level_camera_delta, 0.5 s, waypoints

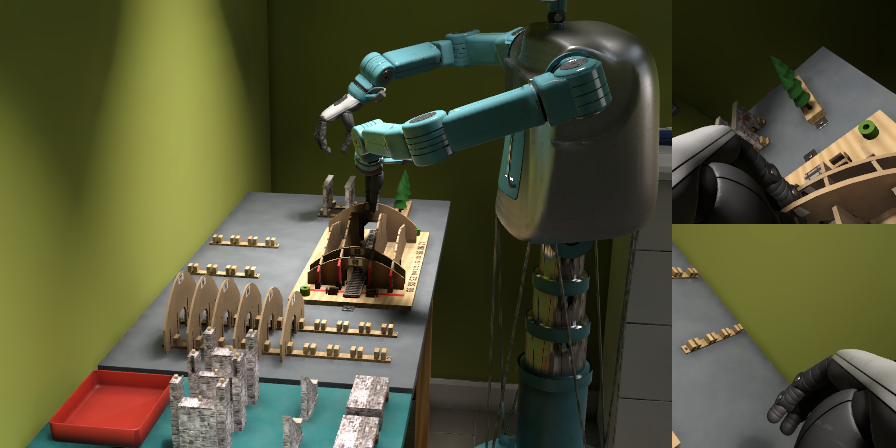R -2 622 2509, 0 100 0, -100 0 -3, 26, tips 15 27 124, 24 67 126, 7 67 126. L 86 720 2322, -2 100 0, 1 0 -100, 0, tips 14 -38 125, 24 -51 126, 6 -54 125. Base. Camera 817, 0 31 95, 100 0 0

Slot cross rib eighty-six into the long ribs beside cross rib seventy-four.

R500500500500500500501t500500500i500500500m500500500 L500522500500500500501t504485495i499502499m499504498
